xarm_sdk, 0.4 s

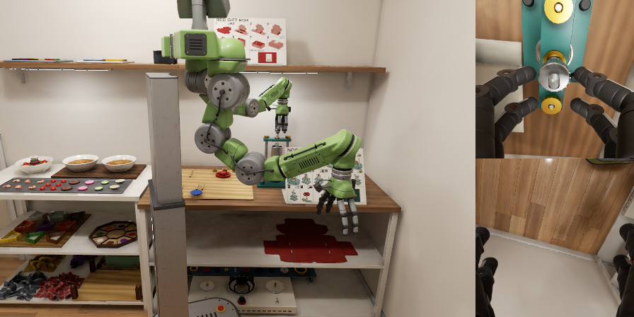R 379 -423 1014, 0 0 -100, 0 100 0, 126, tips 18 -74 147, 18 74 147, -18 74 147, -18 -74 147. L 601 467 1107, -1 1 -100, 26 96 0, 37, tips 19 26 147, 18 -27 147, -18 -26 146, -18 26 146. Base. Camera -233 -1230 1522, 31 90 -30, 95 -32 1
right.set_servo_cartesian([378.7, -422.5, 1014.2, 180.0, -0.1, -180.0])
right.set_gripper_position(850)
right.move_thumb(18.4, -73.8, 146.7)
right.move_index(18.4, 73.7, 146.7)
right.move_middle(-18.4, 73.7, 146.7)
right.move_ring(-18.4, -73.7, 146.7)
left.set_servo_cartesian([600.5, 466.6, 1107.2, 179.9, -0.8, 164.8])
left.set_gripper_position(252)
left.move_thumb(18.9, 26.4, 147.0)
left.move_index(18.4, -27.0, 147.0)
left.move_middle(-18.4, -25.6, 146.3)
left.move_ring(-18.4, 25.7, 146.3)
base.move(0.0, 0.0, 0.0)

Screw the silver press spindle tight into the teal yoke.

right.set_servo_cartesian([378.5, -422.6, 1014.3, 179.9, -0.1, -180.0])
left.set_servo_cartesian([597.7, 482.3, 1107.1, 179.5, -0.7, 217.0])
left.set_gripper_position(254)
left.move_thumb(18.9, 27.0, 146.4)
left.move_index(18.4, -27.0, 146.5)
left.move_middle(-18.4, -26.6, 146.3)
left.move_ring(-18.4, 26.5, 147.1)
base.move(0.1, -0.1, 0.0)
